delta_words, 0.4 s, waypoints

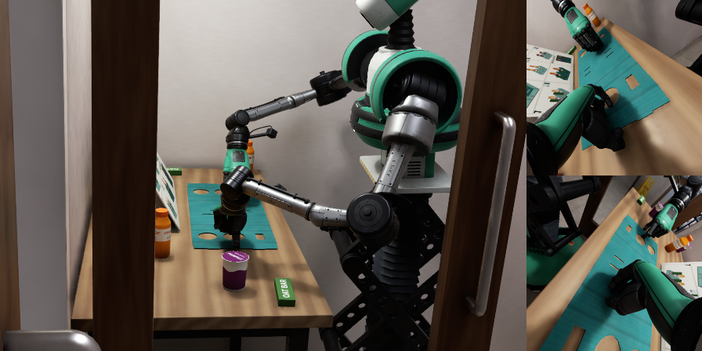R -22 680 2008, -3 100 8, 12 8 -99, 14, tips 15 32 124, 21 62 125, 4 62 125, -12 62 122, -28 64 109. L -25 697 1694, 1 100 1, 13 1 -99, 28, tips 15 -17 112, 16 -77 113, 6 -44 69, -10 -40 61, -22 -39 55. Base. Camera 699, 2 29 96, 100 -6 0

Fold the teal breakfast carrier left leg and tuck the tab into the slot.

R right 1 down 11 away 1 tipaway 1 open 9t500500500i501519503m500499500r500500500l500500500 L left 1 down 4 tipaway 0 close 3t500499498i500502499m500500501r500500500l501500501 B500500500
